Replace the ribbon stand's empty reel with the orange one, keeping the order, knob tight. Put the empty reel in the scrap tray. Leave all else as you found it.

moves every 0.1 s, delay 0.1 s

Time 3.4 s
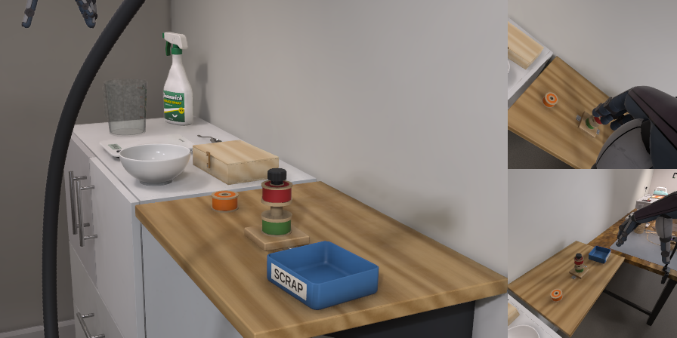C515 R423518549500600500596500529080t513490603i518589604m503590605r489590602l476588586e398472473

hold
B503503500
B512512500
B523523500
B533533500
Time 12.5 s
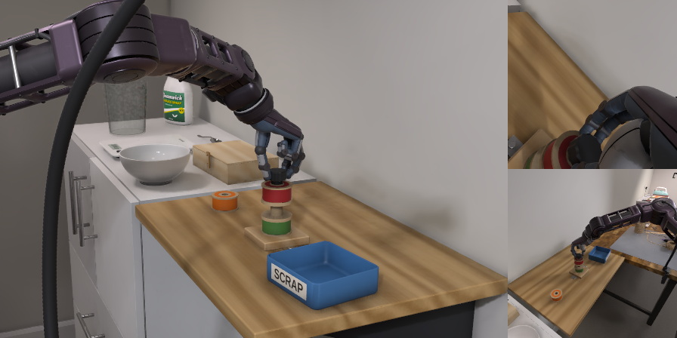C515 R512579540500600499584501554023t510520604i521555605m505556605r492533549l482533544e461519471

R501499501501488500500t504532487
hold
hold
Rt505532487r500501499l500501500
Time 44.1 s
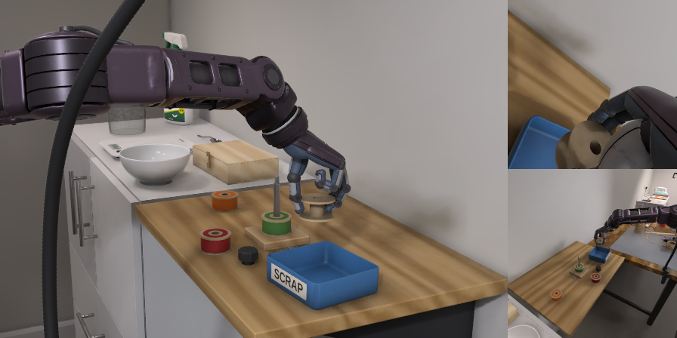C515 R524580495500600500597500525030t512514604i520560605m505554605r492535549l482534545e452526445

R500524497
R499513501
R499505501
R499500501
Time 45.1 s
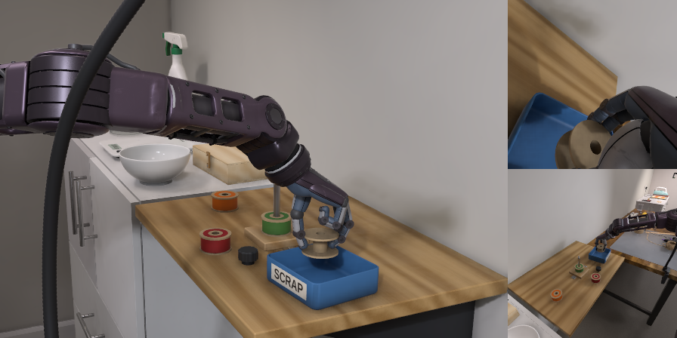C515 R525591493500600500597500524030t512514604i520559605m505554605r492536548l482535544e452530445

R499524501
R499518501
R499511500t501506499m500497499r500500499
R499505500500500500500t500502500i500499500m500499500r500500499
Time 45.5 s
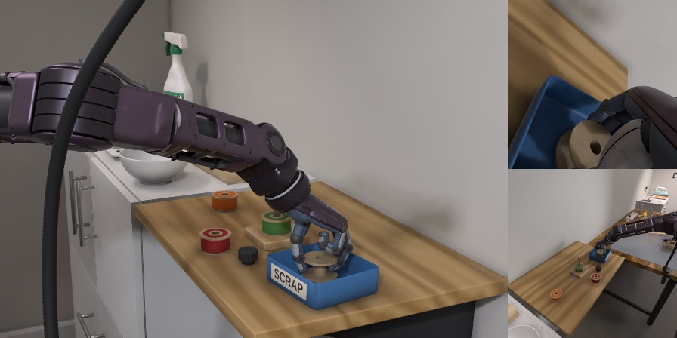C515 R525600493500600500597500524030t512514604i520559605m505554605r492536548l482535544e454534446

Rt500499500i500501500m500501500r500500501
R499500501t500497500i500503500m500503500r500500501
Rt500495500i500505500m500505500
Rt500487500i500515500m500521500r500498502l500500502
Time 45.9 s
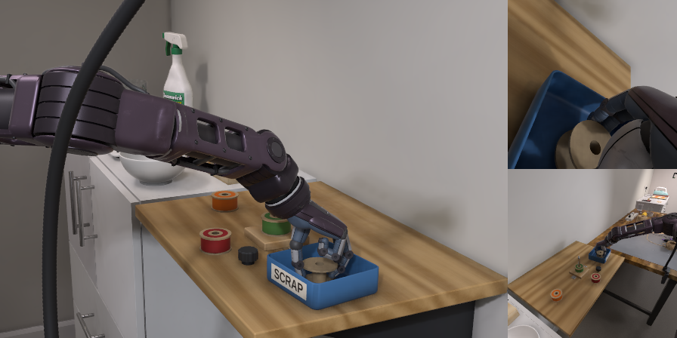C515 R525602493500600500597500524034t512512604i520561605m506556605r492536548l482535544e454535446

Rt500490500i500512500m500518500r500499504l500498504
Rt500496500m500512500l500499503
Rr500500503l501498503
Rt500502500l501499502
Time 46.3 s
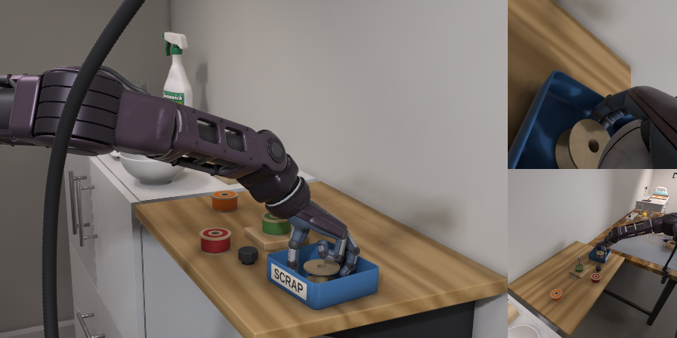C515 R525602493500600500597500524059t512502604i520574605m506574605r492535552l482534547e454535446

R499494500r500500502l501499502
R498485500
R498472501r500500502l500500501
R498460503l500500501
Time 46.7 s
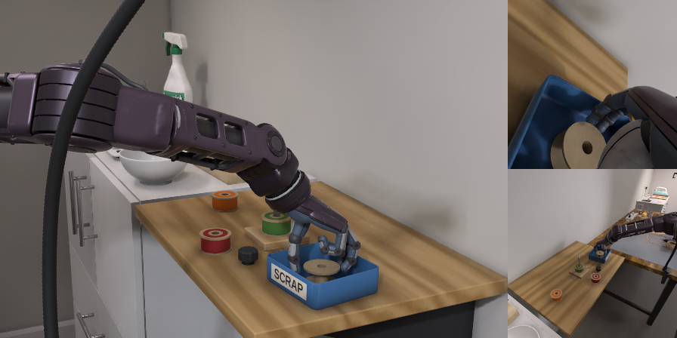C515 R525599493500600500597500524058t512504604i520574605m506574605r492535554l482533549e454534446

R496451509r500499501e495479499
R492448517e496475503
R488453528t500499500i499502500m500502500
R483463538500499500500
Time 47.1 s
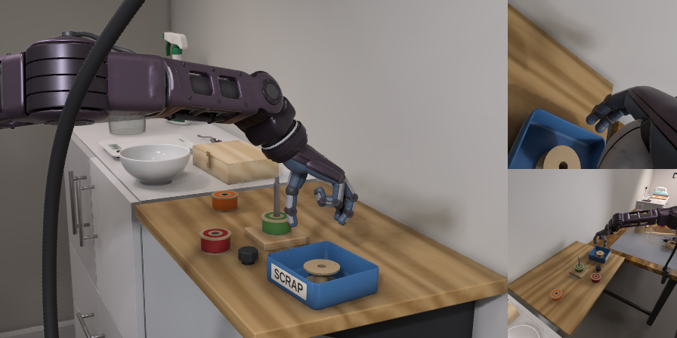C515 R524581497500600500597500524058t512504604i520574605m506574605r492534555l482533550e452527445

R481475546
R479486550500499500500
R478494553500498500500
R477498554e510486531
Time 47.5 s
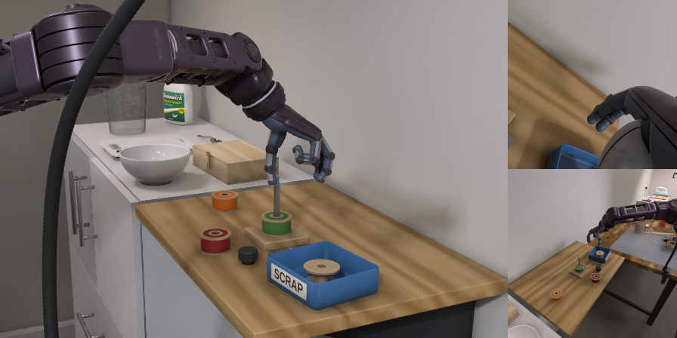C515 R516572514500600500597500525060t512503604i519576605m506576605r492534555l482533550e454520452

R477500554500498500500e510488534
R476499555500498500500e510490537
R476500555e509493539
R477499554500498500500
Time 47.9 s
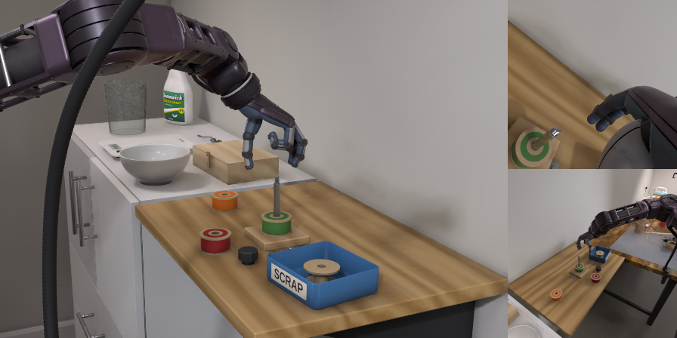C515 R509572532500600500596500527060t512503604i519576605m506576605r492534555l482533550e458515465

R477500554500498500500
R477499554
R476500555500498500500
R476499554
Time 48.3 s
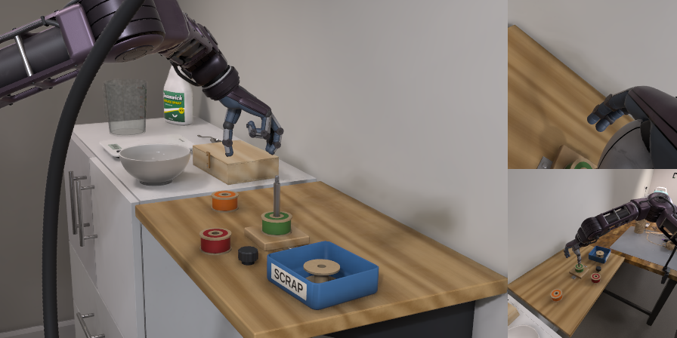C515 R500572553500600500596500529060t512503604i519576605m506576605r492534555l482533550e460513482

R477502552501498500500
R479507549
R482516541e496507540
R486526532500499500500
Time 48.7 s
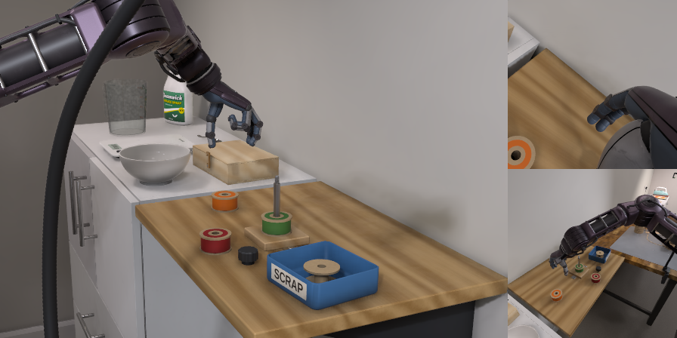C515 R491574575500600500595500532060t512503604i519576605m506576605r492534555l482533550e460514500

R490536521
R495542511
R497540504
R499531501
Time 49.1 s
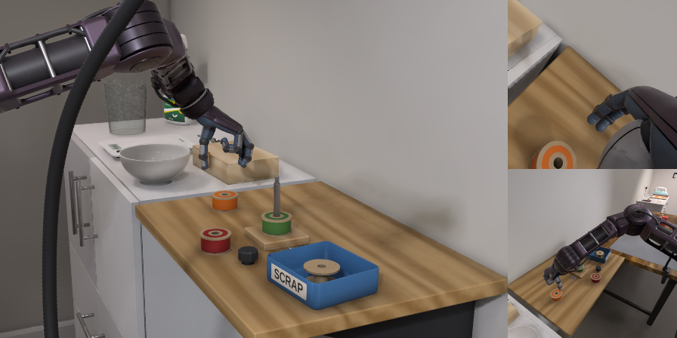C515 R488588583500600500595500532060t512503604i519576605m506576605r492534555l482533550e459521510

R498519500
R499509500
hold
hold
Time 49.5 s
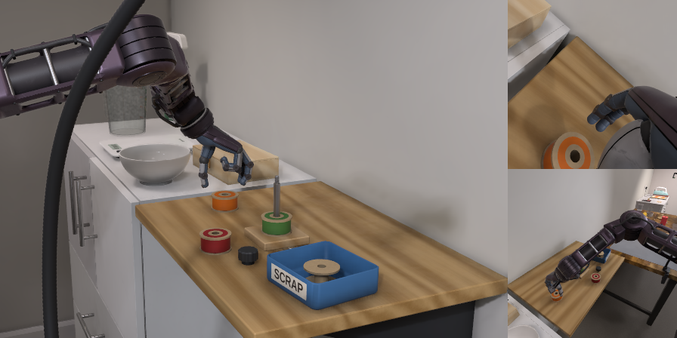C515 R488595583500600500595500532060t512503604i519576605m506576605r492534555l482533550e460526512

hold
R499505500
R500512500
R500517500
R500517500t500506500i500493500m500495500
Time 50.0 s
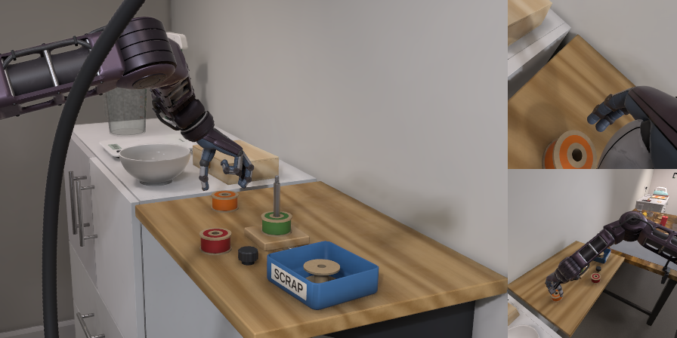C515 R488597583500600500595500532060t512503604i519576605m506576605r492534555l482533550e461527512

R499514501
R499510500t500506500m500495500e502511500
R499506500t500505500i500494500m500495500e503512497
R500502500t501500500m500495500e502508497
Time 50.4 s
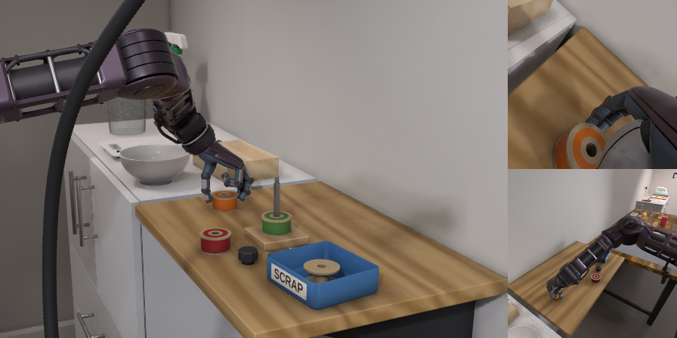C515 R488603583500600500595500532050t512508604i519569605m506572605r492534555l482533550e461531513

Ri500498500m500495500e501504499
Rt500503500m500499500
Rt500509500i500498500m500499499r500500499l500500499
Rt500514499i500495500m500497499r500500497l500500498
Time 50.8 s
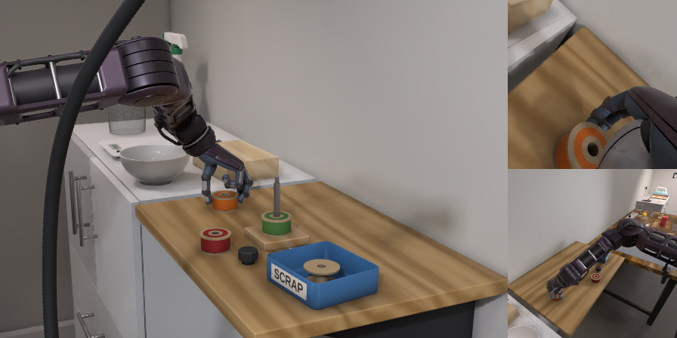C515 R488603583500600500595500532047t513507604i520567605m506568605r492534555l482533550e462533512

Rt500514499i500494500m500495499
Rm500494499l501500498
Rt500513499i499493499r500500498l501501498
Rr500500498
Rr500500498l500500498
